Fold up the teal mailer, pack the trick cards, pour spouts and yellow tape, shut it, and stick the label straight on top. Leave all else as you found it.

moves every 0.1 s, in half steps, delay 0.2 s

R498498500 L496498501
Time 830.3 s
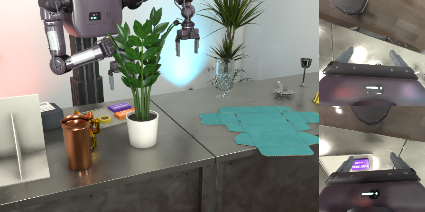C521 R458630653500600500581500558110e378607681 L538602702500600500581500558110e529501770

hold
R501496496496498499500
R508492488491492496500
R517486480486488492500
R528478474482484489500
R535472469475478488500
R540466464471472487500
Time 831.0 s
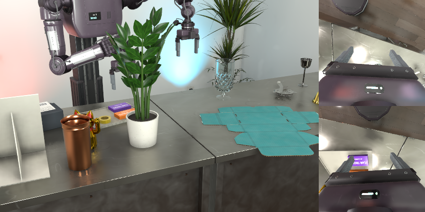C521 R461628650504600492577502564110e378607677 L537602702500600500581500558110e529501769

R547458460466468484500
R554452461462464483500
R557446467460460483500
R557442471457454486500
R559440476455450488500
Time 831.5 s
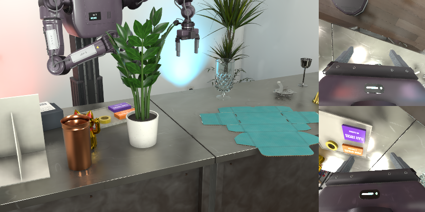C521 R475617640524591466556516581110e379603661 L537602702500600500581500558110e529501770

R558440483453448491500
R553444490452444493500
R544452496453442497500
R535462499454440503500
R523472502455440509500e488430427
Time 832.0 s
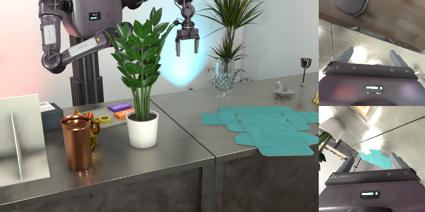C521 R491601635553568449515551584110e379591638 L538602702500600500581500558110e529501770

R510486500456442515500e486420427
R494502491459444520500e480416437
R476514482463446528500e471416445
R458522473465452531500e467412454
R440528463470458536500e464410460
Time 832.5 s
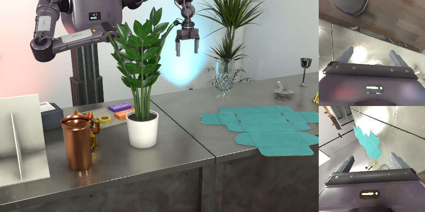C521 R495598633571557459466579551110e374568620 L538602702500600500581500558110e529501770

R423530452477462539500e458412472
R410528444482468542500e455414478
R398524438486476543500e457418486
R388518436492482542500e453424497
R380512440498488541500e449428502
